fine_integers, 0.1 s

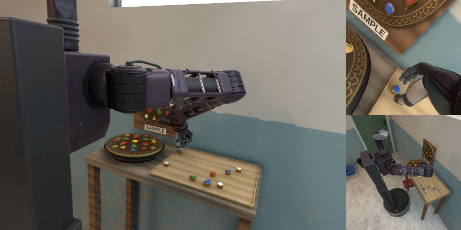R 523 -169 39, 0 0 -100, 99 -14 0, 32, tips 12 17 105, 20 62 106, 6 61 105, -8 34 56, -18 33 50. Base. Camera -351 -411 422, 92 31 -25, 33 -94 7
52318,-16897,3875,-23682,-20594,31,3180,1242,1715,10480,2028,6173,10572,556,6136,10543,-815,3358,5572,-1750,3310,4972,0,0,0

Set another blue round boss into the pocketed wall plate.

52334,-16917,3215,-23557,-20849,32,3201,1228,1727,10480,2030,6167,10574,559,6125,10543,-819,3378,5511,-1730,3309,4986,-5,-9,0
